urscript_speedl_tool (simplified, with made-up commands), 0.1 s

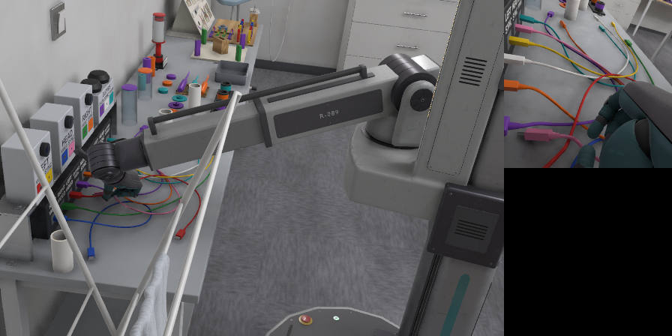R -281 846 1321, -28 94 19, 55 -1 83, 0, tips 18 35 102, 19 60 103, 6 36 85, -8 31 77, -18 32 69. Base. Camera 874, 5 48 88, 99 -10 0

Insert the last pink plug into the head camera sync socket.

speedl(in_tool([-0.013, -0.001, 0.044, 0.00, 0.00, 0.00]), a=5)
rq_move(248)
set_thumb([0.000, 0.000, 0.000])
set_index([0.000, 0.000, 0.000])
set_middle([0.000, 0.000, 0.000])
set_ring([0.001, 0.009, 0.011])
set_little([0.000, 0.000, 0.000])
set_base([0.000, 0.000, 0.00])
